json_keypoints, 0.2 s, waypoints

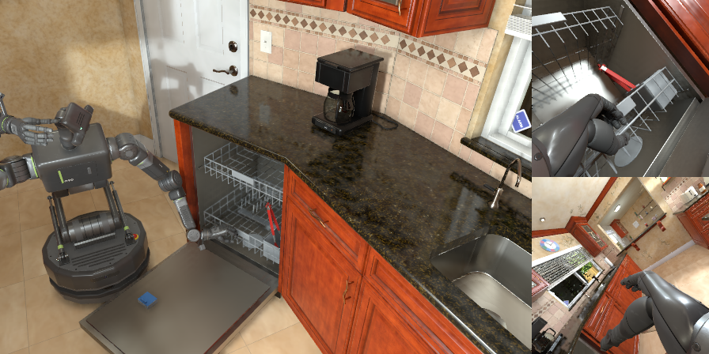R 405 -42 980, 21 97 -10, 97 -20 13, 96, tips 15 -12 123, 21 106 124, 4 106 125, -13 107 122, -28 104 102. L 336 658 124, 15 69 -71, -14 -70 -71, 14, tips 15 -32 124, 21 -61 125, 4 -62 125, -12 -62 122, -26 -64 109. Camera 1919 -14 1667, -73 40 -55, 46 89 2
{"right": {"points": [379.2, -158.6, 991.8, 348.4, -30.4, 972.3, 461.0, -53.4, 987.6], "thumb": [15.0, -12.0, 123.1], "index": [21.1, 105.6, 124.2], "middle": [4.0, 106.3, 125.3], "ring": [-12.5, 106.7, 121.6], "little": [-28.1, 104.4, 102.2]}, "left": {"points": [318.5, 575.1, 209.6, 333.7, 646.1, 112.5, 338.4, 669.6, 136.4], "thumb": [15.4, -32.5, 123.9], "index": [20.9, -61.0, 125.4], "middle": [4.1, -61.6, 125.3], "ring": [-12.5, -62.1, 122.2], "little": [-25.9, -64.4, 108.6]}}

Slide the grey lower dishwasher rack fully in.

{"right": {"points": [379.2, -159.1, 991.6, 348.3, -30.9, 972.7, 461.0, -54.0, 987.1]}, "left": {"points": [307.2, 599.3, 211.5, 320.7, 671.8, 115.4, 325.5, 695.2, 139.7], "thumb": [14.9, -32.0, 124.4], "index": [20.9, -61.7, 125.5], "middle": [3.8, -61.5, 124.7], "ring": [-13.4, -66.6, 122.5], "little": [-34.7, -73.4, 109.5]}}
